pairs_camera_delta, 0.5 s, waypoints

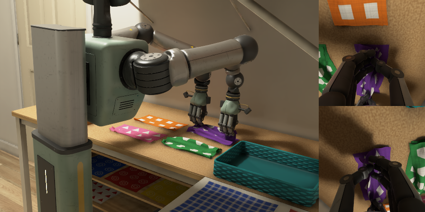R 307 113 1594, -6 97 25, -70 14 -70, 0, tips 0 -7 143, 23 2 144, 0 11 147, -23 2 144. L 185 75 1710, -6 96 26, 70 -15 70, 0, tips 0 7 143, 23 -1 144, 0 -10 148, -23 -1 144. Base. Camera 1373, 3 -96 -28

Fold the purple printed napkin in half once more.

R: position x=-10 y=-15 z=-14 rotation rx=+0.8 ry=-0.6 rz=-1.1 thumb thumb_x=+0 thumb_y=+6 thumb_z=-3 index index_x=+0 index_y=+0 index_z=-1 middle middle_x=+0 middle_y=-8 middle_z=-3 ring ring_x=+0 ring_y=+0 ring_z=+0 | L: position x=-14 y=-8 z=-16 rotation rx=+0.6 ry=-0.6 rz=-1.1 thumb thumb_x=+0 thumb_y=-9 thumb_z=-4 index index_x=+0 index_y=+1 index_z=+0 middle middle_x=+0 middle_y=+10 middle_z=-4 ring ring_x=+0 ring_y=+1 ring_z=+0 | base forward=+0 left=+0 turn_left=+0.0
